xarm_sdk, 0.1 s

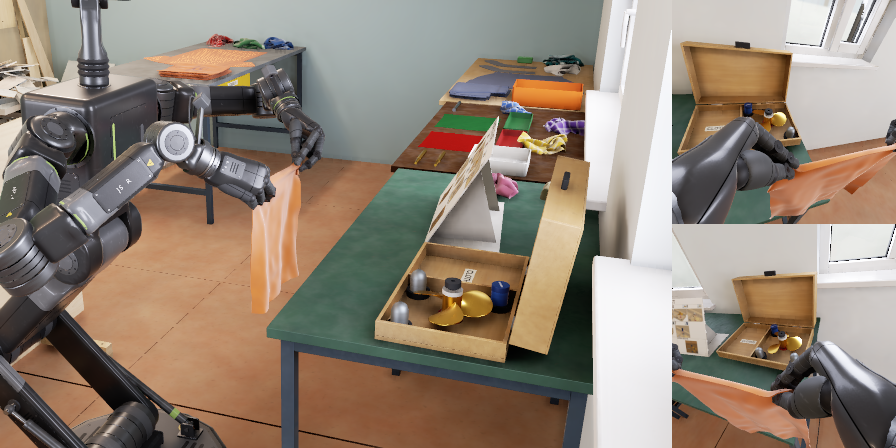R 441 -161 1094, 2 70 -71, 100 -3 0, 0, tips 16 41 125, 24 51 126, 7 48 125, -10 42 56, -22 41 51. L 446 61 1094, -2 -70 -71, -100 2 0, 0, tips 14 -43 125, 26 -49 125, 4 -53 126, -10 -43 56, -22 -42 51. Base. Camera 917 -1432 1556, -23 90 -36, 97 26 2
right.set_servo_cartesian([441.5, -160.7, 1094.2, -179.9, -44.6, 88.4])
right.set_gripper_position(0)
right.move_thumb(15.6, 41.5, 124.8)
right.move_index(23.5, 51.1, 125.9)
right.move_middle(6.8, 48.5, 125.2)
right.move_ring(-10.4, 42.5, 56.1)
right.move_little(-22.0, 41.4, 51.1)
left.set_servo_cartesian([445.8, 60.8, 1094.2, -180.0, -44.8, -91.2])
left.set_gripper_position(0)
left.move_thumb(13.8, -43.0, 125.5)
left.move_index(26.1, -49.3, 125.4)
left.move_middle(4.2, -52.8, 126.0)
left.move_ring(-10.2, -43.0, 56.0)
left.move_little(-21.9, -41.8, 50.8)
base.move(0.0, 0.0, 0.0)

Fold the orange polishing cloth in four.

right.set_servo_cartesian([441.3, -161.2, 1094.5, -179.9, -44.6, 88.4])
right.move_thumb(17.0, 63.8, 115.5)
right.move_index(20.4, 39.3, 121.1)
right.move_middle(5.2, 38.5, 119.7)
right.move_ring(-10.6, 42.7, 55.9)
right.move_little(-21.3, 41.0, 51.8)
left.set_servo_cartesian([445.7, 61.3, 1094.4, -180.1, -44.7, -91.2])
left.move_thumb(17.1, -68.9, 115.4)
left.move_index(20.9, -38.4, 121.1)
left.move_middle(5.2, -41.3, 119.8)
left.move_ring(-10.8, -42.6, 55.6)
left.move_little(-21.1, -41.0, 51.5)
base.move(-0.2, 0.0, 0.0)
